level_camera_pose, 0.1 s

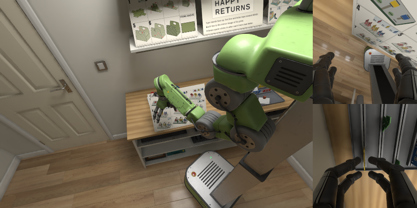R 548 819 1108, 0 100 0, 17 0 -99, 14, tips 18 -15 146, 18 15 146, -18 15 147, -18 -15 147. L -13 713 581, 0 100 0, 79 0 61, 126, tips 18 74 147, 18 -74 147, -18 -74 147, -18 74 147. Base. Camera 932, -7 73 68, 100 10 0
R637705527500600500517500401014t500500500i500500500m500500500r500500500 L497678395500600500579500561126t500500500i500500500m500500500r500500500 B500500500

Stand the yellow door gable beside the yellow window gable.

R636711527500600500517500401014t500501500
